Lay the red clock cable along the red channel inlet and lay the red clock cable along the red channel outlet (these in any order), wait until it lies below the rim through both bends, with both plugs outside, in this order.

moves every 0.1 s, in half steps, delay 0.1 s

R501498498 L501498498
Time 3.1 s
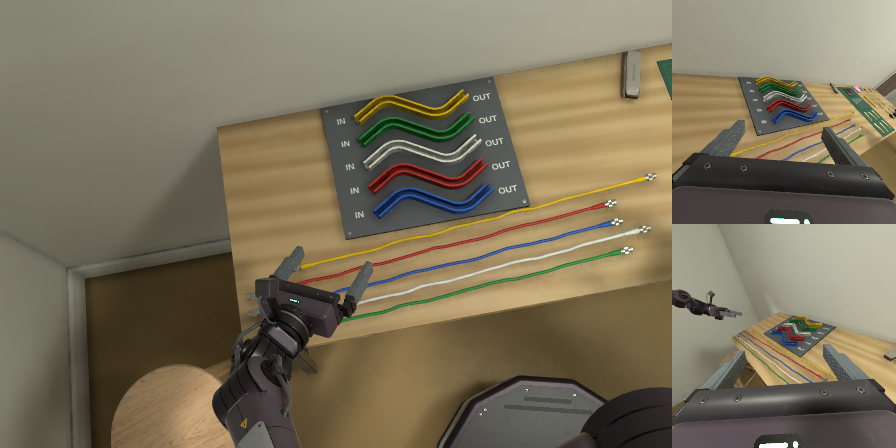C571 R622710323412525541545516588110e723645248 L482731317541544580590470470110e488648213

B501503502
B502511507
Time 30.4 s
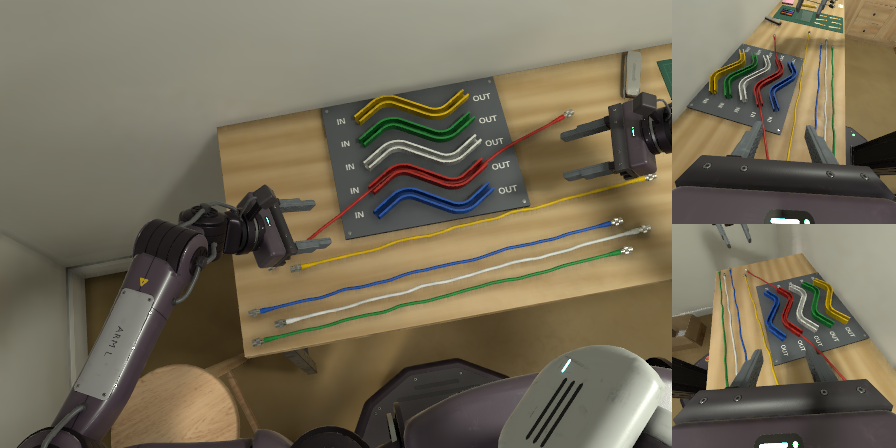C571 R576739362423564503504500600060e664678291 L475739334571565528538499407060e410678241

hold
hold
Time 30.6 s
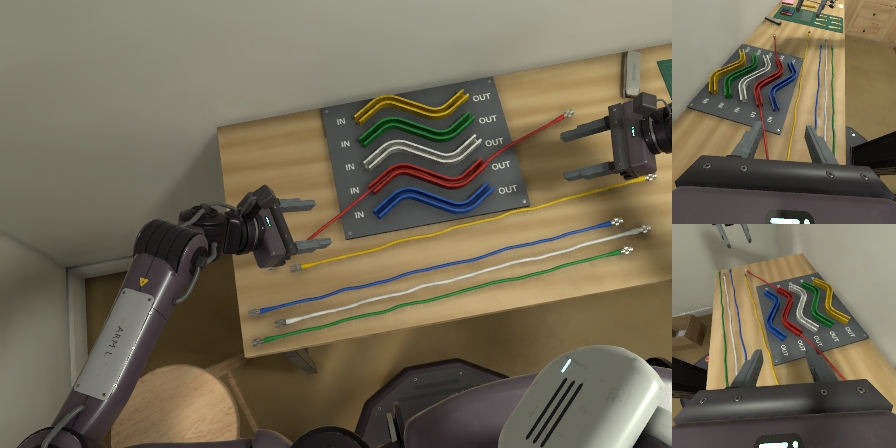C571 R576739362423564503504500600060e664678291 L475739334571565528538499407060e410678241

hold
hold
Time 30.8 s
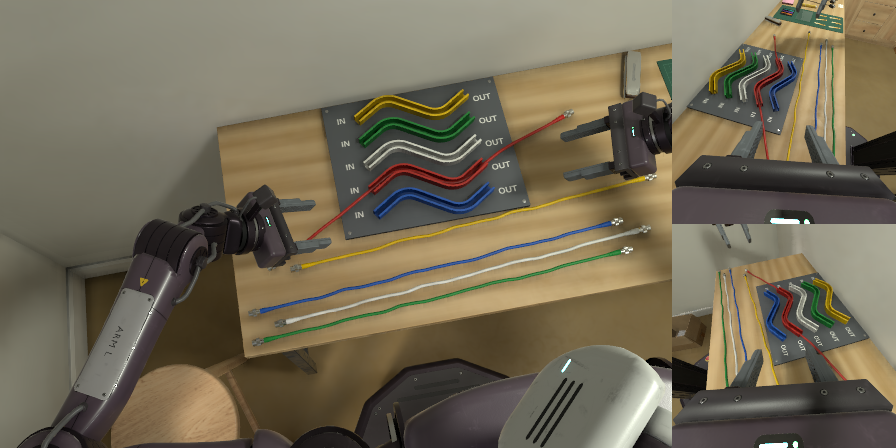C571 R576739362423564503504500600060e664678291 L475739334571565528538499407060e410678241

hold
hold
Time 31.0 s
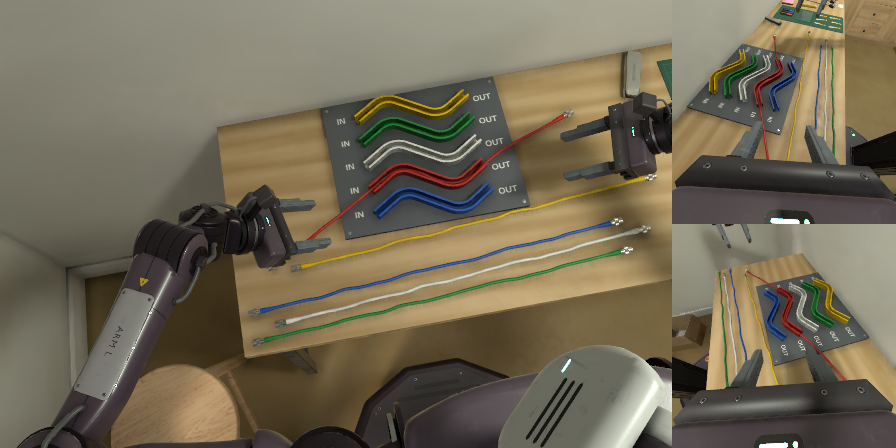C571 R576739362423564503504500600060e664678291 L475739334571565528538499407060e410678241

hold
hold
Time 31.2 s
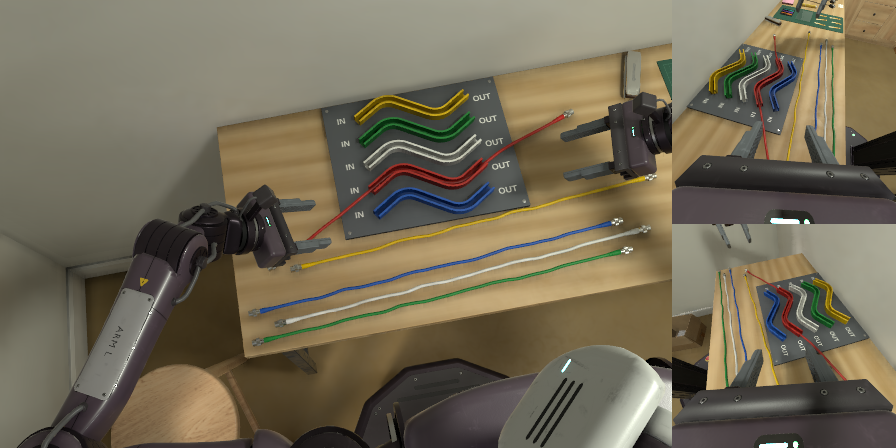C571 R576739362423564503504500600060e664678291 L475739334571565528538499407060e410678241

done
